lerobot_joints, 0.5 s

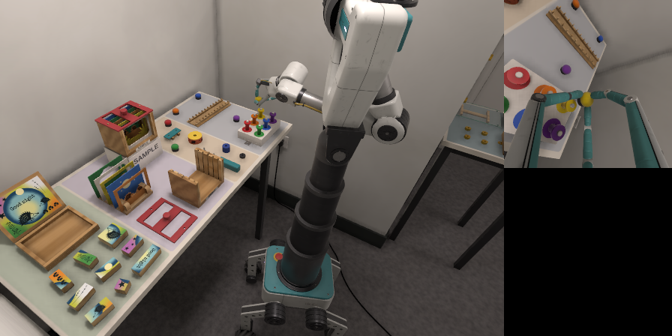R joints -37 -10 19 136 -23 -57 92, 254 -499 931, 46 -58 -67, -40 -81 43, 23, tips 0 -18 199, 11 6 198, -20 11 199. Torso joints 514. Base. Camera 180 680 1595, 5 -74 -68, -99 -11 4
{"j1.pos": -37.1, "j2.pos": -10.2, "j3.pos": 19.4, "j4.pos": 135.9, "j5.pos": -22.9, "j6.pos": -57.2, "j7.pos": 91.8, "grip.pos": 13, "thumb_x.pos": 0.0, "thumb_y.pos": -18.3, "thumb_z.pos": 198.7, "index_x.pos": 10.7, "index_y.pos": 6.4, "index_z.pos": 198.3, "middle_x.pos": -19.8, "middle_y.pos": 10.6, "middle_z.pos": 198.9, "t1.pos": 513.9, "forward.pos": 0.0, "left.pos": 0.0, "turn_left.pos": 0.0}

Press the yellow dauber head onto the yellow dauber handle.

{"j1.pos": -42.8, "j2.pos": -12.1, "j3.pos": 19.6, "j4.pos": 134.4, "j5.pos": -22.2, "j6.pos": -47.4, "j7.pos": 96.7, "grip.pos": 4, "thumb_x.pos": 0.0, "thumb_y.pos": -5.3, "thumb_z.pos": 195.1, "index_x.pos": -3.5, "index_y.pos": -2.4, "index_z.pos": 192.3, "middle_x.pos": -2.3, "middle_y.pos": -1.6, "middle_z.pos": 192.8, "t1.pos": 513.4, "forward.pos": 0.1, "left.pos": -0.1, "turn_left.pos": 0.0}
